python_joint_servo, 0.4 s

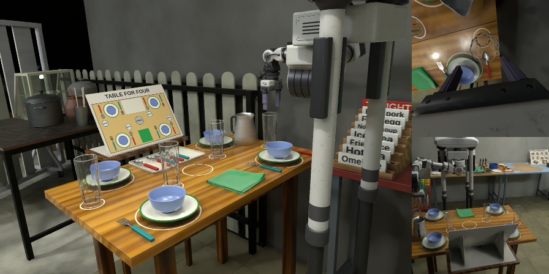R joints 88 104 -96 90 -76 84 -1, 644 -379 945, 0 0 -100, 3 -100 -1, 87. Torso joints 635. Base. Camera -231 838 1216, 71 -65 -27, -68 -73 -5
arm.servo_j([1.541, 1.808, -1.673, 1.577, -1.328, 1.473, -0.017])
arm.gripper.move(0.087)
torso.move(0.635)
base.move(0.000, 0.000, 0.000)

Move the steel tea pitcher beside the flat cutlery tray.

arm.servo_j([1.187, 1.758, -1.716, 1.158, -1.337, 1.516, -0.077])
arm.gripper.move(0.110)
